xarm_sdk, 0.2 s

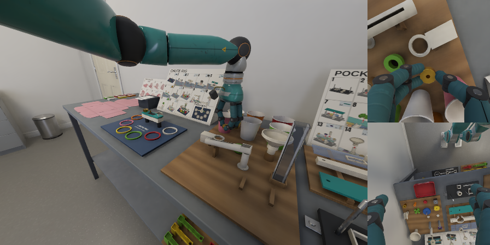R 285 -332 370, 0 0 -100, 0 100 0, 126, tips 0 -75 146, 12 74 147, -12 74 147. L 570 252 80, 1 0 -100, 36 93 0, 16, tips 0 18 145, 12 -15 146, -12 -16 146. Base. Head 46 24. Camera 173 66 270, 64 66 -41, 72 -70 0
right.set_servo_cartesian([284.6, -331.9, 370.2, -179.8, -0.1, -179.9])
right.set_gripper_position(850)
right.move_thumb(0.0, -74.9, 145.6)
right.move_index(11.5, 73.7, 146.7)
right.move_middle(-11.5, 73.7, 146.7)
left.set_servo_cartesian([569.7, 252.2, 79.6, 179.8, 0.3, 158.8])
left.set_gripper_position(108)
left.move_thumb(0.0, 17.9, 145.0)
left.move_index(11.5, -14.9, 146.5)
left.move_middle(-11.5, -15.6, 146.2)
base.move(0.0, 0.0, 0.0)
head.move(45.8, 24.0)

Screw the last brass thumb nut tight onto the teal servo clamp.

right.set_servo_cartesian([284.6, -331.8, 370.1, -179.8, -0.1, -180.0])
right.move_index(11.5, 73.6, 146.8)
right.move_middle(-11.5, 73.6, 146.8)
left.set_servo_cartesian([555.7, 288.1, 111.6, 179.8, 0.3, 169.3])
left.set_gripper_position(10)
left.move_thumb(0.0, 12.2, 143.0)
left.move_index(11.5, -9.4, 144.7)
left.move_middle(-11.5, -10.9, 145.1)
base.move(-0.2, -0.1, 0.0)
